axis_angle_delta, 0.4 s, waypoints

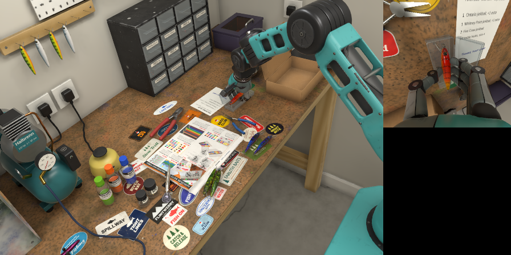R 626 -222 34, 35 -23 -91, 93 -8 37, 12, tips 0 -15 121, 19 12 123, 0 12 123, -19 11 123. Camera 67 565 744, 55 -52 -65, -76 -63 -14

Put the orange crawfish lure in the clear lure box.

position: 0.0 -0.1 0.0; rotation: -0.54 0.37 0.75 0.8; gripper: 1.5; thumb: 0.0 -0.1 0.0; index: 0.0 0.1 0.0; middle: 0.0 0.1 0.0; ring: 0.0 0.1 0.0
